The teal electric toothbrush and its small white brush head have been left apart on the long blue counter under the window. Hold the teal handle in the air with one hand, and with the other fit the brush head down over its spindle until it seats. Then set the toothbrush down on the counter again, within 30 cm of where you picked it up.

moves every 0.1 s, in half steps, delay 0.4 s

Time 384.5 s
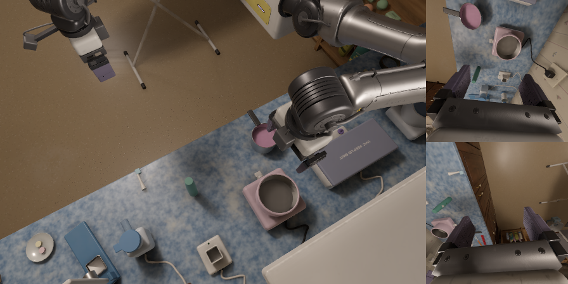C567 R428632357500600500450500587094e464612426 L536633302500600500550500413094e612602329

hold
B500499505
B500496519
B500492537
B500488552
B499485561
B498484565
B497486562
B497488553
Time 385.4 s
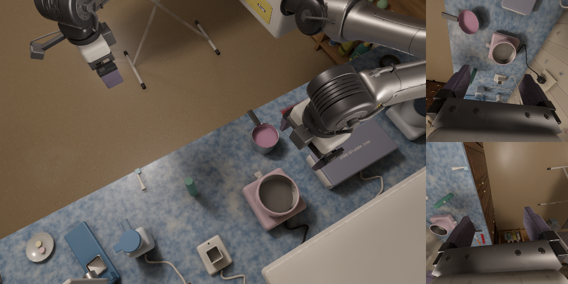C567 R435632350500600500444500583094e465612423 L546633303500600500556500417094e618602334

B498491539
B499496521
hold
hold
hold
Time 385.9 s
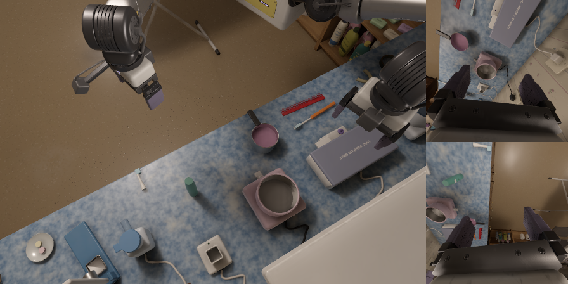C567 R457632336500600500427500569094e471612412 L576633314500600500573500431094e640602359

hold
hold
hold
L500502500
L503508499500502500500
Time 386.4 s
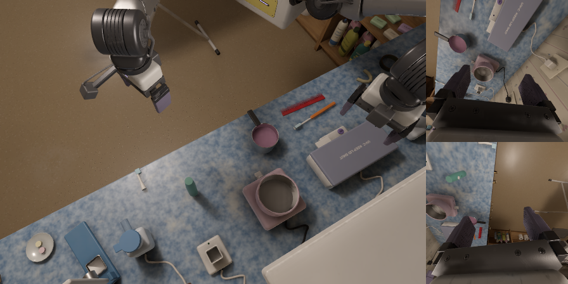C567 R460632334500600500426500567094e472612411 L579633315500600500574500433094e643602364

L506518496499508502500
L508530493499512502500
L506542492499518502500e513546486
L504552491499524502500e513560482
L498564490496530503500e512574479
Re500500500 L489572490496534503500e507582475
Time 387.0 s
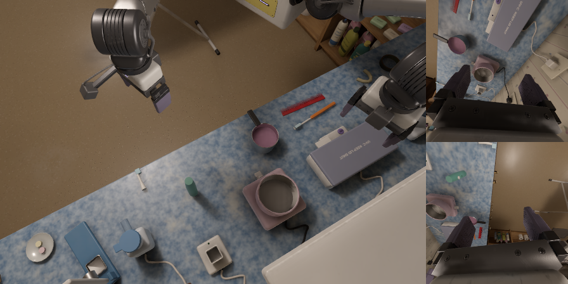C567 R460632334500600500426500567094e472612411 L580636315499600500572500430094e644603364

L475576493494540504500e499590469
L457578493492546503500e488594464
L440578496489552504500e475598459
Re500500500 L424574502488558503500e461598455
L405562508483562503500e448594451
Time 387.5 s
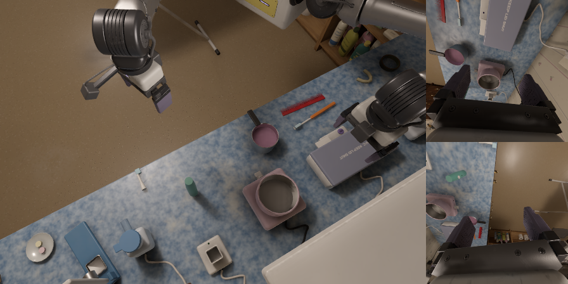C567 R460632334500600500426500567094e473612411 L579652312497600498551500414094e647620359

L388550513479566503500e434584449
Re498500499 L381538519477566502500e422574450
L374522524474566503500e412562452
Re493500501 L369508533470566503500e406550456
L372496541468564503500e402538458
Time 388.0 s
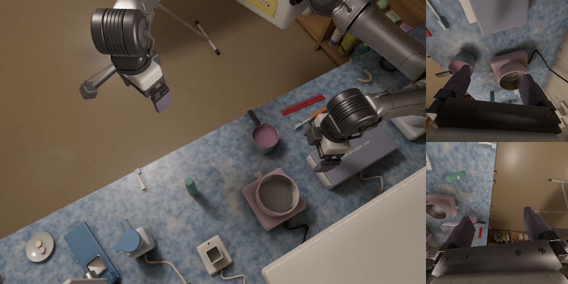C567 R459632334500600500426500567094e472612411 L559671312490599489502489401094e639645347

L381486546466560502500e404524464
L390478545466554502500e408514470
L403474547468548503500e416506476
L416474547472542502500e427502481
L432476541475536501500e438498486
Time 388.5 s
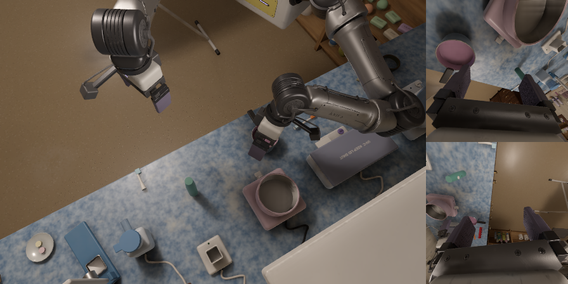C567 R460632334500600500426500567094e473612411 L526674321477593473447464423094e615661335

L446478534479528501500e447496490
L463484527486520502500e465496495
L482492516491512500500
L493496506
hold
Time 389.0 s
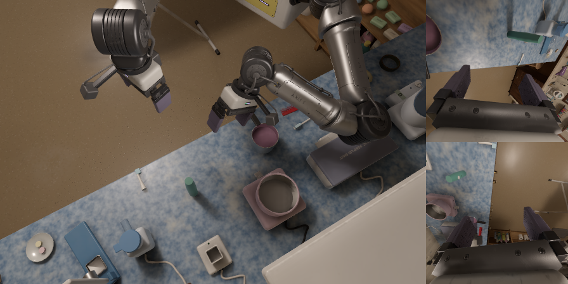C567 R460632334500600500426500567094e472612411 L503667332462584460424448461094e593662329

L500500500
hold
R500500500500500500460 L500500500499500502471
R496506500500504500460 L500500500501498503500
R492516498500512500460 L497498501502496501500
R484532497500522500500 L493498501501492503500
R479544497500530500460 L492496503503490504500
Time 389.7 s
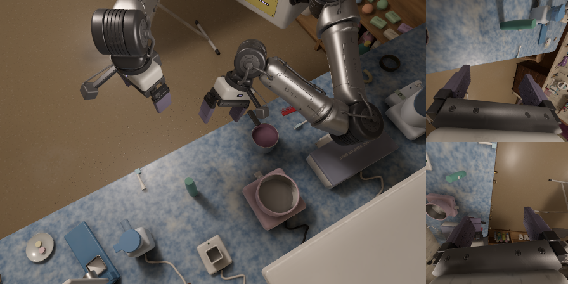C567 R460632334500600500426500567094e471612411 L499666335459582459422446470094e588662328

R475552497500534500460 L490496506504488506500
R473552496500536500468 L486496507504486506500
R473550496500536500500 L484498506504486506500
R473546496500534500500 L484498506504488506500e481490498
R479536497500526500500 L488498506503492504500e491484496
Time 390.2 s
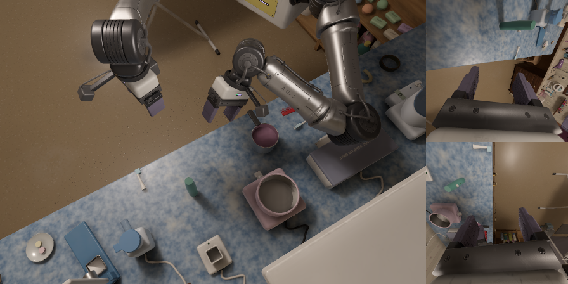C567 R457638334500600500436500577072e464615412 L498665336460581458424444466065e586662328

R488524497500518500500 L492498503501494503500e493484497
R495510497 L495500502e494492499
R498504499 Le498496499
hold
hold
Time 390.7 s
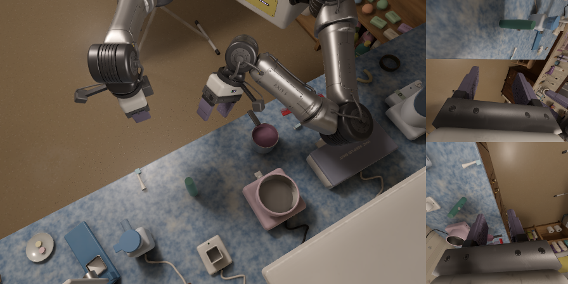C567 R450651333500600500462500593040e458622412 L495664337460580456432442456065e581661327

hold
R498500504500502500500 L496500503
R494500508 L493500506 B501501503
R486500511500502500500 L488500507500502500500 B501502506
R482498514498504499500 L485498508500504500500 B501503508
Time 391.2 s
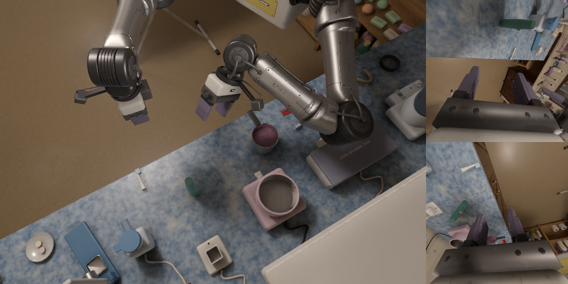C567 R449652333500600500466500594040e459623412 L494664338460580455433441455065e581660327

R480500519e452494522 L481500513500504500500 B501504510
R473500525500504500500 L472500518500506500500 B501504512
R469500528500506500500 L469500519500506500500 B502505514
R465500532500506500500 L467500522500506500500 B502505516
R461500535500508500500 L465500523500506500500 B502506517
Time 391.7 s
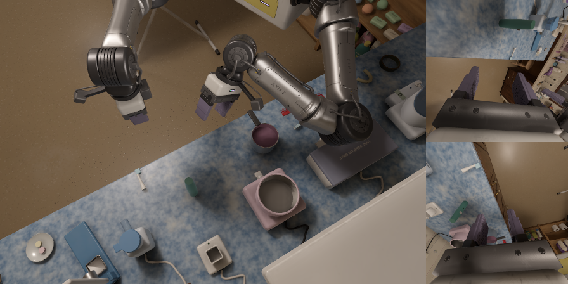C567 R449652333500600500467500594040e453623413 L494664338460580455433442455065e580660327

R460500539501508498500 L461500526500508500500 B503506519
R456500541501508498500 L458500529500508500500 B503507521
R454498542500508500500 L455498530500508500500 B503508522
R455502545500508500500 L456500532500510500500 B504508522
R451500548500510500500 L452500532500510500500 B504508523
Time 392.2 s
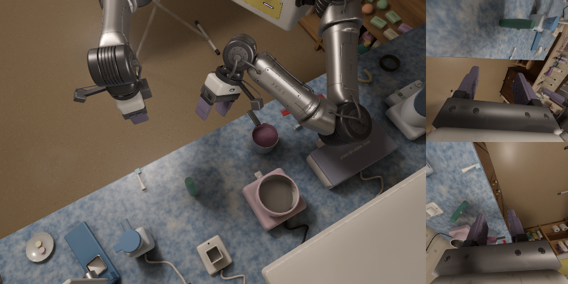C567 R449652333499600500467500594040e443623413 L494664338460580455433442455065e580661327

R448498549500510500500 L451500534500510500500 B504508524
R452500550500510500500 L452502537500510500500 B504508525
R450500549500510500500 L451500534500510500500 B504508525
R450500549500510500500 L453498533500510500500 B504508524
R450500549502510501500 L455500534500510500500 B505507524
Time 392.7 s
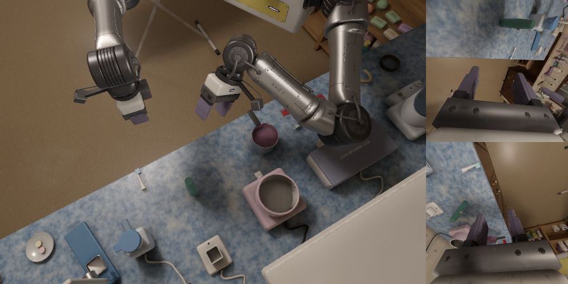C567 R449652333500600500466500594040e433624411 L494664338460580455432441455065e580661327

R453500549503508499500 L455500534500508500500 B505507523
R455498545501508498500 L454500531500508500500 B504507523
R459500545500508500500 L459500531500508500500 B504507521
R462502542500508500500 L462500529502508501500 B504506520
R462500538500508500500 L463500527502508501500 B504506519
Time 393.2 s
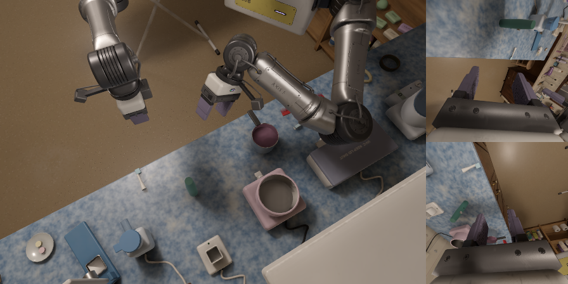C567 R449652333499600500467500594040e426625409 L494664338461580455432442455065e580660327

R466500535500508500500 L468500525500508500500 B504505518
R469500532500506500500 L472500522500506500500 B504505516
R472500527500504500500 L474498518500506500500 B503504513
R478500523500504500500 L479500517 B502503511
R484500519500504500500 L482500514500504500500 B502502509
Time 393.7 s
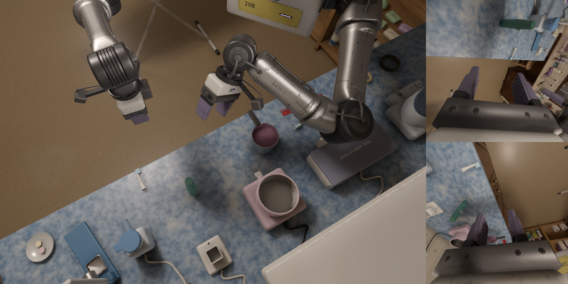C567 R449652333500600500466500594040e421626407 L494664338461581456433442454065e581660328

R486500516 L489500510 B502502507
R491500509 L490500506 B501502505
R496500505
R499500502502502501500
hold
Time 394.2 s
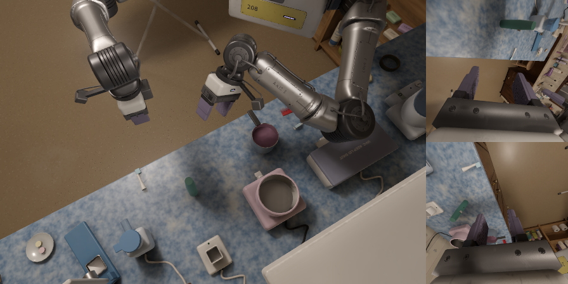C567 R450652333500600500466500594040e418627405 L494664338461581456433442454065e581659328

R500500500500500500500
hold
hold
hold
R498508495500504500500 L498500499496500498500e499486497
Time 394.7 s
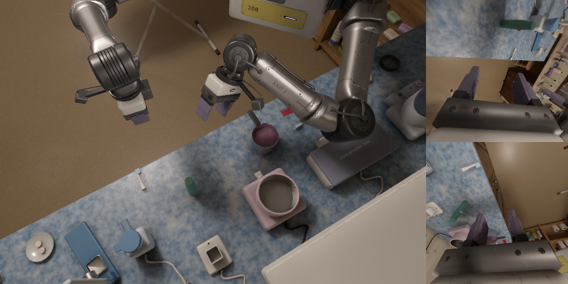C567 R450652332499600500466500594040e418627405 L494664338461581455433442454065e582659329

R494518488500512500500 L496502500491502496500e497474496
R491534478500520500500 L490506498483502490500e491462496
R485546471500528500500 L486510496477502487500e483462499
R483552465500534500500 L482514491473502483500e471474504
R485550466500536500500 L481516489471502482500e465480508
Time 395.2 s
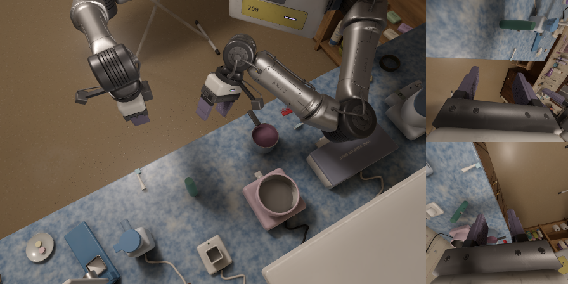C567 R450653332500600500467500594040e418627405 L494664338461580455432442455065e582658328

R485548466500538500500 L477520487472504480500e468480507
R485546466500538500500 L478526485472502480500
R487544467497536501500 L477528483472502480500
R486540469497536501500 L475530482473502478500
R487538472500536500500 L474532479475500477500
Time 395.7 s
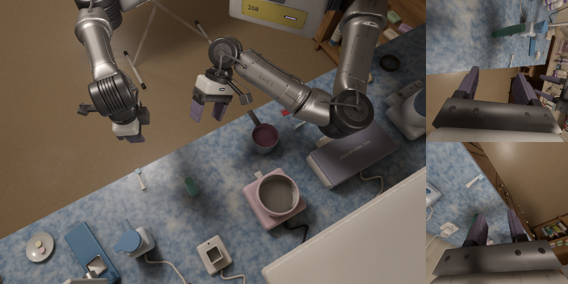C567 R445665324500600501496499600040e421632401 L490668335471572437423443470065e576650329

R487534472500536500500 L475534477475498477500
R488532474500536500500 L476536475475498477500
R490532475500538500500 L476536475475498477500
R491532476500538500500 L480536473476498475500
R491530478497536501500 L481536471477498474500
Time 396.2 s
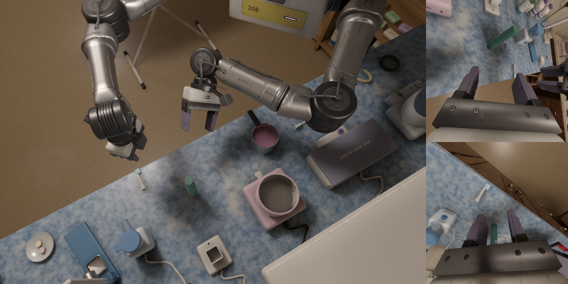C567 R442676316500600500529500596040e425637396 L484676330484560421413454483065e566647332

R492530481499536502500 L483536470477496474500
R492528481500536500500 L485534471479496475500
R493528481500536500500 L490532469479494475500
R492528483500536500500 L493528468479494475500
R493528486500536500500 L496526471481494475500
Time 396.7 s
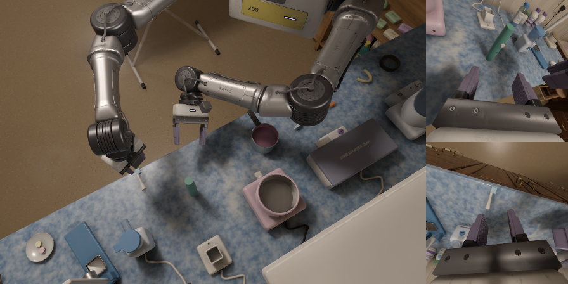C567 R439685309500600500560500580040e430641391 L478686323498542409404472490065e555647338

R494526488498532499500 L499522473482494476500
R495518491498524499500 L500516480487494481500
R496512494500514500500 L502508487492496489500
R500506496499506502500
R501502498499502502500 L501502498
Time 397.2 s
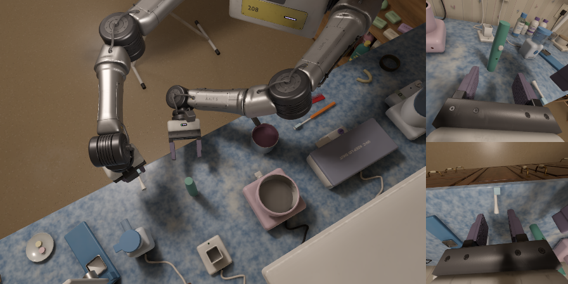C567 R437692305500600500583500556040e435645387 L476693315511524403401493487065e546651344

L500502500501500498500
hold
L500498500500500500500
R502502501 L501500498
R502510501 L502504487
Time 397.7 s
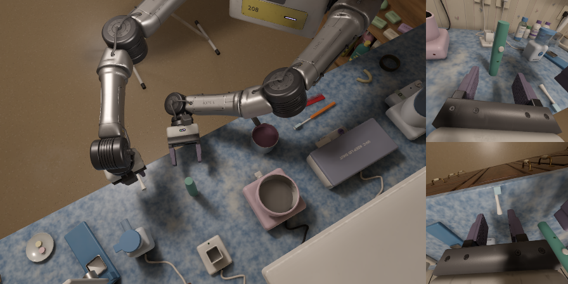C567 R437695304500600500588500548040e436646386 L476695312515517403401500485065e543653347

R502524501500500500490 L506508474500500500481
R502542501 L511510454
R502554501500502500500 L514512438
R502554501 L514508433
R502548501 L511504439
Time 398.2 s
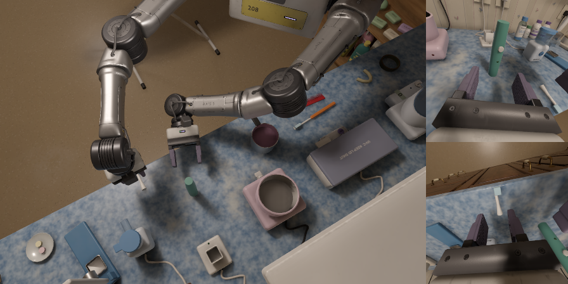C567 R437696304500600500588500548040e436647386 L476696311515517403401500485065e543653347

R500536500 L508500451
R499526502 L505500461
R498516499 L504500473
R498510499 L502500486
R500506500 L501500494
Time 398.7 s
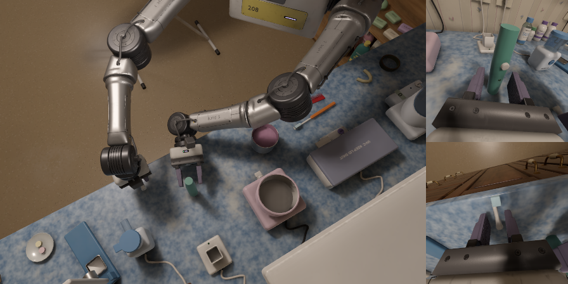C567 R437709304500600500588500547030e437653385 L479698295515517403401500485046e546655345

hold
hold
R500500500501500498477 L500500500500500500460
L500500500500500500460
R500500500500500500500 L500500500500500500460
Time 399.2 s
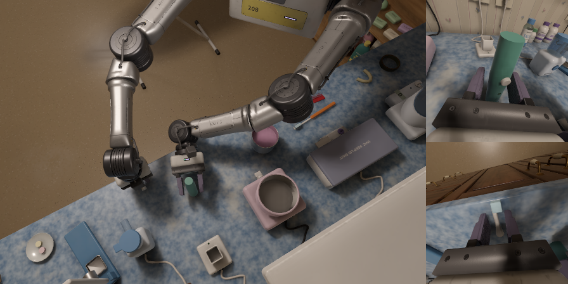C567 R437712304500600500588500547030e438655385 L480697290515517403401500485046e547655344

hold
L500500500500500500460
L500500500500500500467
hold
hold
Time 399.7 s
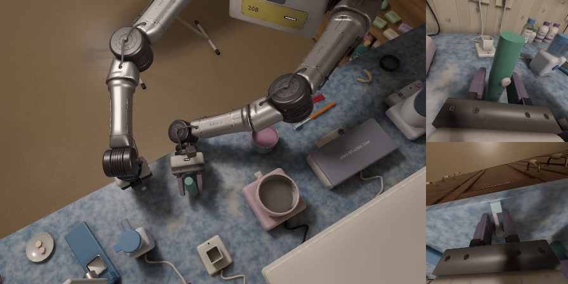C567 R437712304500600500588500547023e438655385 L480697290515517403401500485042e547655344

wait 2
R503486499499504497500 L499494502
R504472500501510494500 L499488502500502500500
R507456499502518487500 L500482500
R509448500500526480500 L500478500500504500500
R513448500502530477500 L499478502500504500500
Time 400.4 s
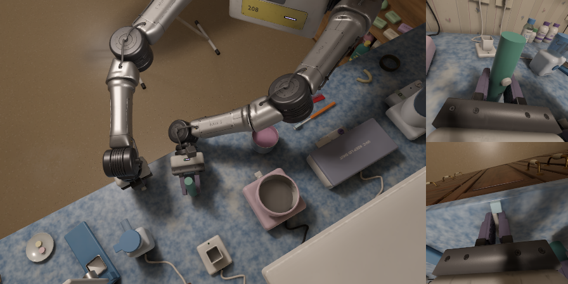C567 R437712304500600500588500547010e438655385 L480697290515517403401500485029e547655344

R515452501503530475500 L496480503500504500500
R518456500505530476500 L498484504500504500500
R518454500505530476500 L498484504500504500500
R521454499507530477500 L498484504500504500500
R521454499508530477500 L498486504500506500500
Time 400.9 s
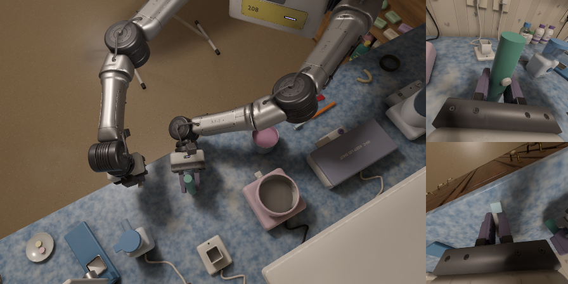C567 R440700304515599499595485528010e436651386 L480693291512518402401500488029e549652342

R522454499509530476500 L498486504500506500500
R524454500509528476500 L498486504500506500500
R524456500512528475500 L497486505500506500500
R525456499514528476500 L499488506500506500500
R527456499514526476500 L499488506500508500500
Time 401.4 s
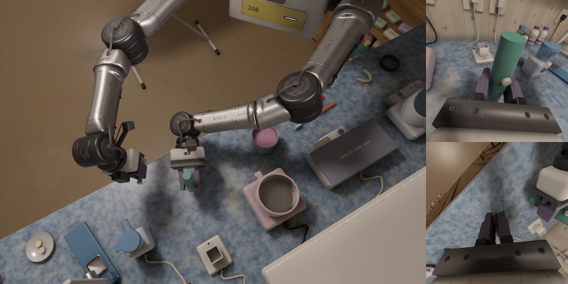C567 R445688304536593498593464500010e435648386 L479689292507518402400500493029e551649340

R529456500514526476500 L497488505500508500500
R529458500516526475500 L497488505500508500500
R527458499518524475500 L497490505500506500500
R527458499518522475500 L497490505500508500500
R529460500518522475500 L497490505500508500500
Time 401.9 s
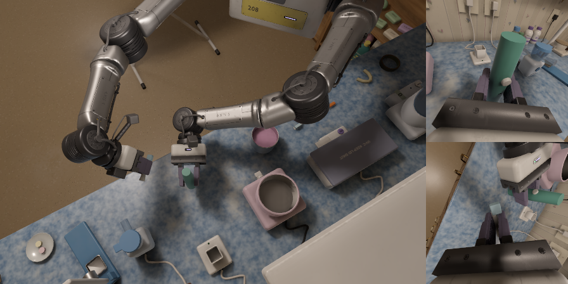C567 R452676304555583496580446472010e435646386 L479686293501518402400500499029e553646339

R529462500521522474500 L497490505500508500500
R529462500521522474500 L497490505500508500500
R529462498521520474500 L497490505500508500500
R527464499524518474500 L497492505500508500500
R527468499524518474500 L497492507500510500500
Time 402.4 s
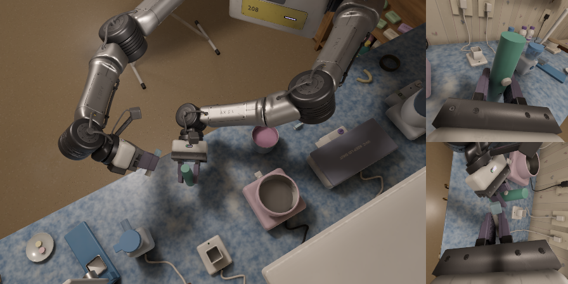C567 R459665304571570495557437447010e435646386 L478683295494518402400500506029e556643337

R527470499525516474500 L497492507500510500500
R527470499525514474500 L497490505500510500500
R525470499525514474500 L498490504500510500500
R522474499525514474500 L498490504500510500500
R522476501527512475500 L497494505500510500500
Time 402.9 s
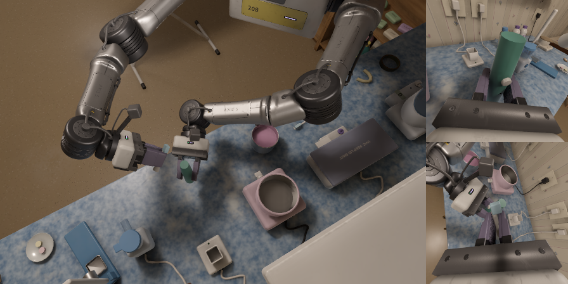C567 R467656304585553494531441426010e435647386 L478681297486518403401500514029e558640336

R522480501527510475500 L497492505500510500500
R521482499528510473500 L498492504500510500500
R519484498528508473500 L498492504500510500500
R516486499528506473500 L498492504500510500500
R515488501528506473500 L496492503500510500500
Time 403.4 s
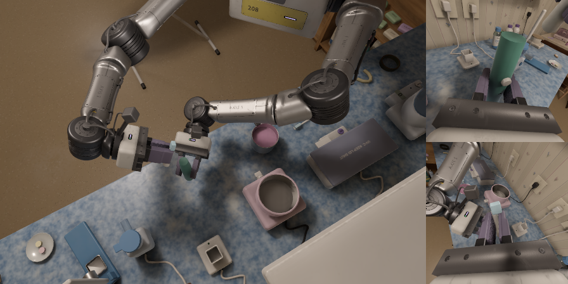C567 R473649304594533493509456411010e435650387 L477679298478518404403500523029e561638334

R513490500529504476500 L496492503499510502500
R509494500529502476500 L498492504497510501500
R509496500526502477500 L499492502498510499500
R506500501519502483500 L498494499500508500500
R503500499512500488500 L497494501500506500500
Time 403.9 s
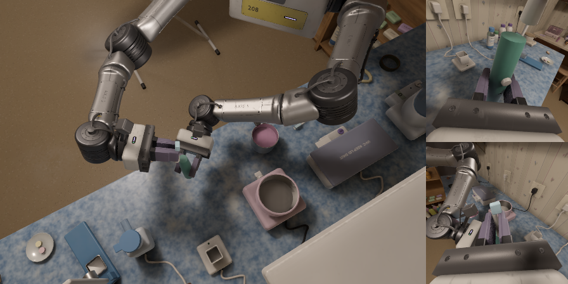C567 R477645304599512493495481402010e435655387 L476676299469518407405500532029e565635333

R501500498505500494500
hold
hold
hold
R497500501504500502500
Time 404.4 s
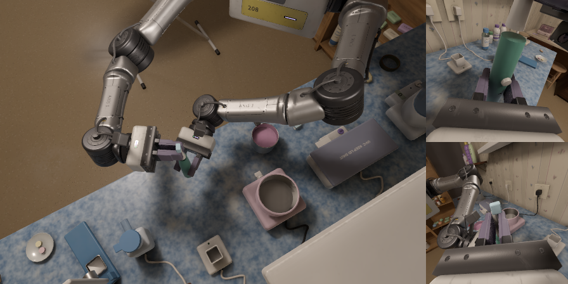C567 R479644303600497493493500400010e436659387 L476675300462517409408500538029e567634332

R496500503506500505500
R498500504505500504500 L500500500
R499502502 L500496500
R500518500 L500480500e502484501
R500534500 L500466500e504472502
R500536500 L499466497
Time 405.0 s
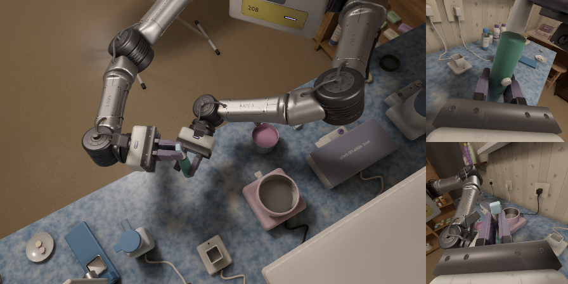C567 R479644304600498492492502400010e436659388 L476675299462517409408500538029e567634332

R500534500503500504494 L499470497
R501526498502500505494
R501524498504500506494
hold
R500524500
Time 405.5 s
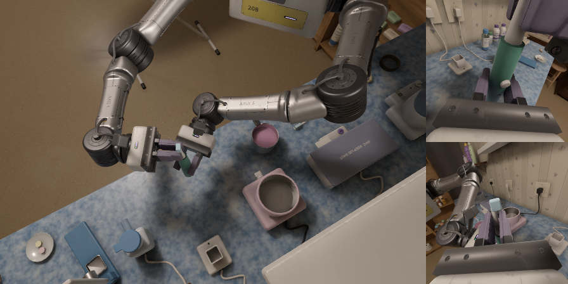C567 R479646304600497492493502400012e436660388 L476673300462518409408501539029e567631332

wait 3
R500522500 L500492500
R500516500 L500496500
R500508500 L500500500
R500500500 L500504500
R500498500
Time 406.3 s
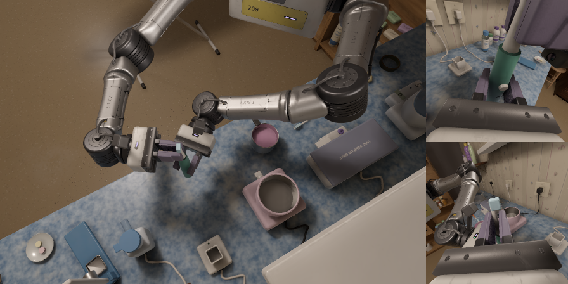C567 R479646304600497492492502400011e436660388 L476671299462518409408500538029e568630332

R500494500
hold
L502508501
hold
hold
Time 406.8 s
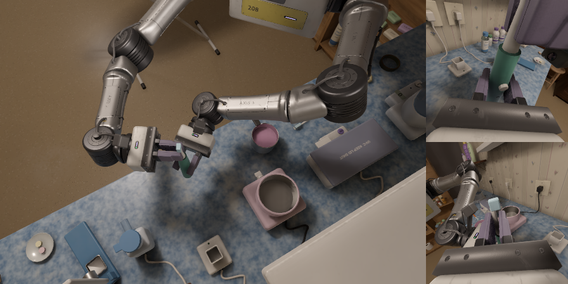C567 R479646304600499492492503400011e436659388 L476671299462517409408500538029e567631332

R500500500500500500500
hold
hold
hold
R500498500500500500518
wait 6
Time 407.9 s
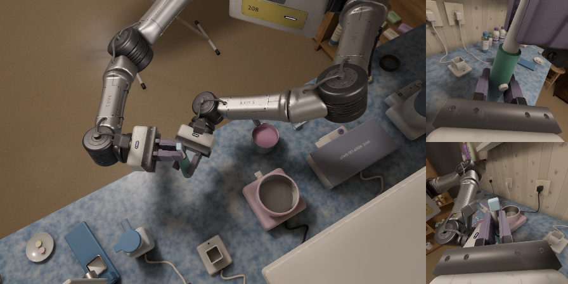C567 R479646304600500492492503400011e435659388 L476671299462517409408500538029e568631332

hold
R498502499500500500516
R493500501
R484498501
R465494503 L500502500500496500500
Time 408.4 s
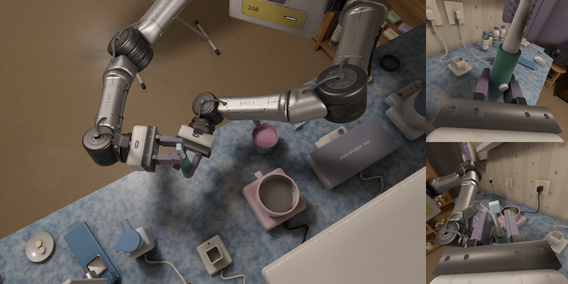C567 R479645304600500492492503400029e435659388 L476672299462517409408500538029e567631332

R445494503 L501506498502492501500
R431488505 L503512495502482501500
R424482506 L507518490503472499500
R424476506 L509524486503466499500
R429472506 L509528480503462499500
